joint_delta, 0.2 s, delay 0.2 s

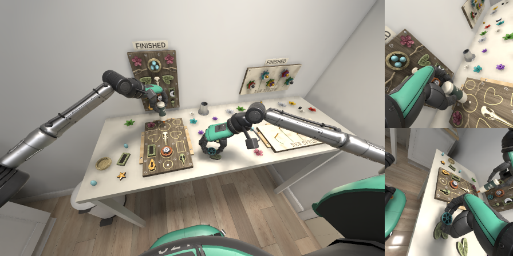R joints 38 69 -48 123 86 -57 -27, 381 -162 64, -2 0 -100, 35 94 0, 31, tips 15 24 125, 24 69 126, 6 70 125, -10 41 60, -22 40 55. L joints 66 30 -59 88 57 -57 10, 601 19 146, 14 -12 -98, -75 64 -19, 28, tips 16 -25 124, 24 -68 125, 6 -68 125, -10 -43 56, -22 -42 51. Torso joints 301. Base. Head -12 42. Camera 112 -18 498, 68 -15 -72, -21 -98 1

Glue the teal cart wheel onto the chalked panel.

R557316435492341431640485t499505499i500498500m500497499r500500500l500499500 L500500500500500500500485t501491498i499503500m500504499r500500500l501501501 B500500500 E500499
